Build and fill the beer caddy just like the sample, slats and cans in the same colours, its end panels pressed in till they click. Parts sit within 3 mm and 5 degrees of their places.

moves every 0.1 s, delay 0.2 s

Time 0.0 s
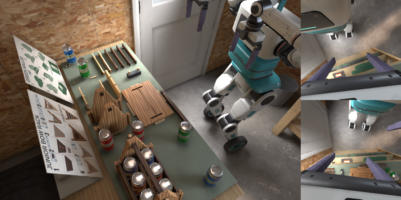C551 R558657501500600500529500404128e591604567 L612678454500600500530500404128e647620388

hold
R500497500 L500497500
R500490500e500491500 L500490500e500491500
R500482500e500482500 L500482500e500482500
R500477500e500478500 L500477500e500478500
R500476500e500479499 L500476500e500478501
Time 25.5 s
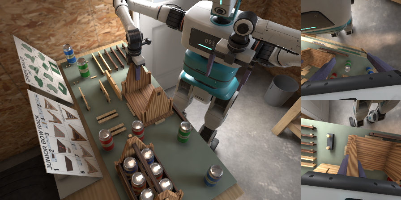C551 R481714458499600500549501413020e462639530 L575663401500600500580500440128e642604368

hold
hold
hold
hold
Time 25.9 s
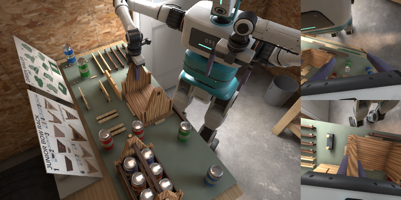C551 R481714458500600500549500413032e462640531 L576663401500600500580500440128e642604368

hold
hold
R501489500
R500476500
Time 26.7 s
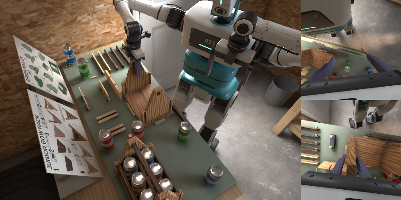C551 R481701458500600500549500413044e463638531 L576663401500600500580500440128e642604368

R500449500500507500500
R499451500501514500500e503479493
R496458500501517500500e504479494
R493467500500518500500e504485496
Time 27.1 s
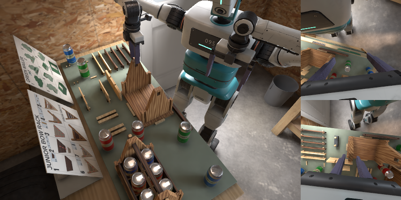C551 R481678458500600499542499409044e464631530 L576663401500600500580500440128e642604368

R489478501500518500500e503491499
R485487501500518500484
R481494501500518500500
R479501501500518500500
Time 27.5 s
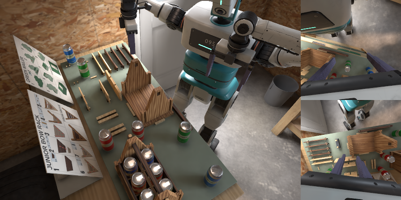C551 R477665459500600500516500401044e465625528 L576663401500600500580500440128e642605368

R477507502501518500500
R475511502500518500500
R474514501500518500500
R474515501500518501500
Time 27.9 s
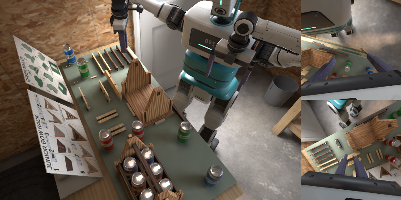C551 R468666459501600500488500401028e465626529 L576663401500600500580500440128e642605368

R475517502500518501500
R477520502500518501500
R479523501500518501500
R481526501500518500500
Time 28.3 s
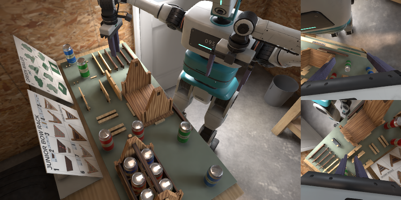C551 R456674460500600500461500408028e464630530 L576663401500600500580500440128e642605368

R484529501500517500500
R487534501500518501500e501508507
R492541500499518501500
R496545500499517500500
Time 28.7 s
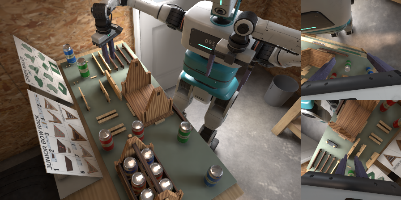C551 R448686461500600501437501422028e464635532 L576663401500600500580500440128e642605368

R499548500500517500500
R500546500500516500500
R500536500499513500500
R500525500499509501500
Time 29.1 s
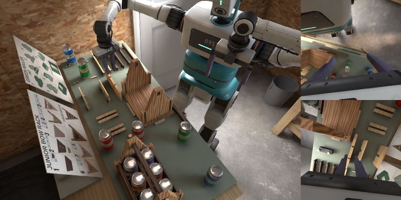C551 R447707461500600501418501442028e464640534 L576663401500600500580500440128e642605368

R500513500500504501500
R500503500500501500500
hold
hold
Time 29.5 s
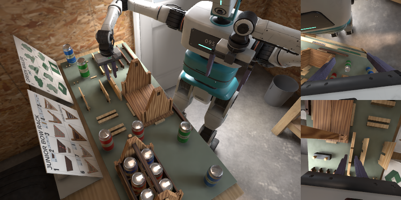C551 R447716461500600500412500452028e463642534 L576663401500600500580500440128e642605368

R500507499
R500515498
R500519499e498507498
R500519500
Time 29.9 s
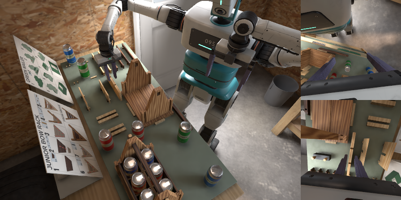C551 R447718461500600500412500452028e463642534 L576663401500600500580500440128e642605368

R500518500
R500514499
R500508500
hold
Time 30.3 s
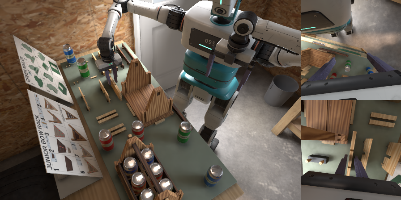C551 R447726460500600500412500452028e463645532 L576663401500600500580500440128e642604368

hold
R500500500500500500472
hold
hold
hold
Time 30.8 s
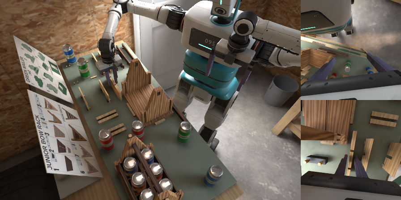C551 R447728460500600500412500452028e462645532 L576663401500600500580500440128e642605368

hold
hold
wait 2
R500488500
R500475500
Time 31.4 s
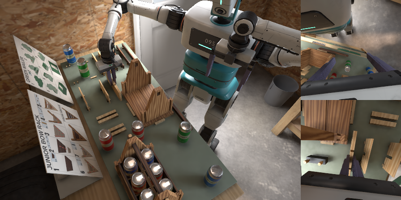C551 R447728460500600500412500452011e462645532 L576663401500600500580500440128e642605368

R501463500
R502455498
R505452494500498500500
R510453488500496500500
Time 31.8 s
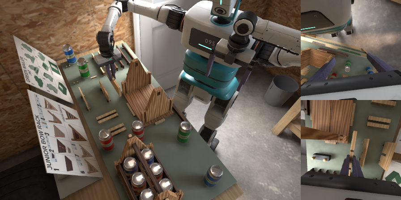C551 R447715460500600500412500452011e463644534 L576663401500600500580500440128e642605368

R519462479501493500500e495480480
R526472471501490500500e494477472
R531483466500488500500e495479468
R534491463500487499500e496481466
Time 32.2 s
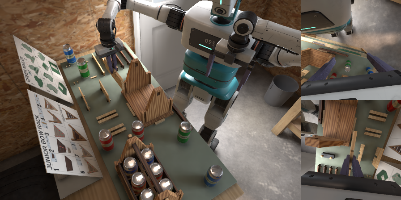C551 R453697453500600500417500445011e462638529 L576663401500600500580500440128e642605368

R536494464500486499500e497483464
R539495468499486500500e499486467
R544497477499486500500e501488473
R547499486500485500500e502489478
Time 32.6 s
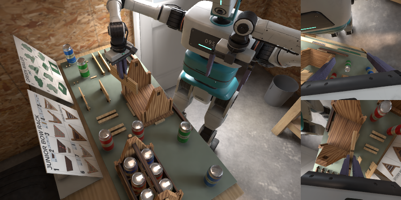C551 R469692437500600501430500429011e460629513 L575663401500600500580500440128e642605368

R547505497500486499500e503491483
R544513505500488499500e501498489
R530529506499493499500e498507492
R514541503500499499500
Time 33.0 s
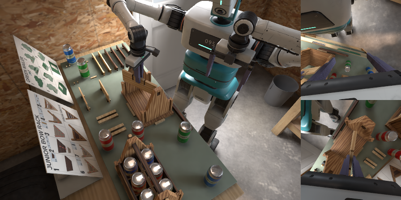C551 R489693433499600501447500415011e461624502 L576663401500600500580500440128e642605368

R504535501500508499500
R501522500500515500500
R500513500500517500500
R500510501500517500500
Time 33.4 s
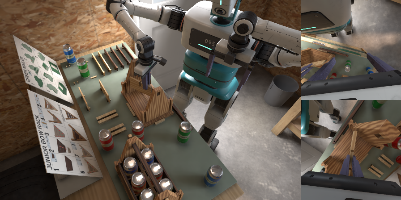C551 R495708434500600500443500418011e460628498 L575663401500600500580500440128e642605368

R499510500500518500500
R499510500501517499500
R499510499502515497500
R498512499504514495500e500503495
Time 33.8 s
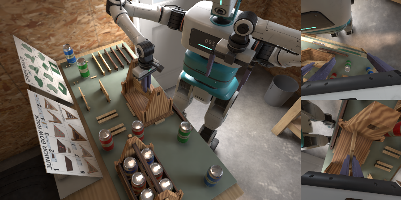C551 R495713434500600501423501436011e459630497 L576663401500600500580500440128e642605368

R498514500504510496500
R499514500502505498500
R500509500
R500503500
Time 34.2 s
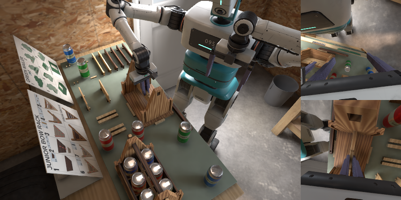C551 R495719434507600505413508451011e459632496 L576663401500600500580500440128e642605368

hold
hold
R499503500
R499506500
R499506500
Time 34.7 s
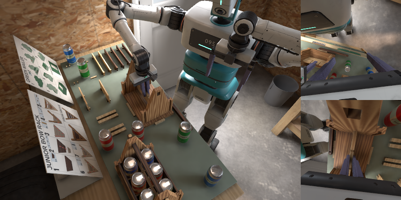C551 R495720434507600506413509451011e458633495 L576663401500600500580500440128e642605368

R499504500
R499503500500501500500
R499502499500502500500
R500501498
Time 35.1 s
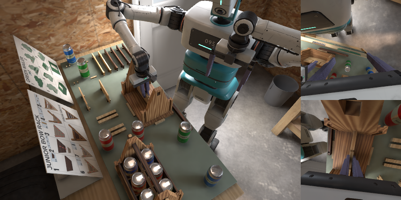C551 R494723433507600505413509451011e458634495 L576663401500600500580500440128e642605368

R501501498
R501501498499499501500
R500501498498498502500
R501501500498498504500
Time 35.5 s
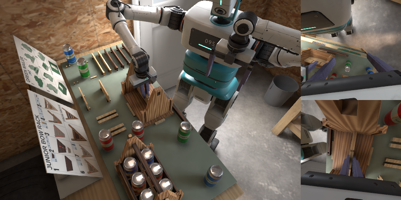C551 R494723433507600505412509453011e458634494 L576663401500600500580500440128e642605368

R502501501497499505500
R501501501497500504500
R501501501498500502500
hold
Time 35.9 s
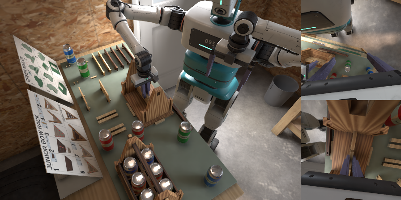C551 R495724433502600502413503451011e458634494 L576663401500600500580500440128e642605368

hold
R500501500500500500517
hold
hold
hold
